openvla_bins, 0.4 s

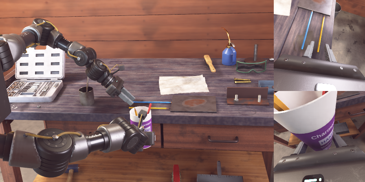R 19 173 1421, 14 10 99, 99 0 -14, 76. L -26 42 1728, 74 65 18, -15 42 -90, 36. Camera 1609, -6 -91 -41

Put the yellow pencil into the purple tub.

128 128 128 128 128 128 162 129 130 129 129 129 128 82
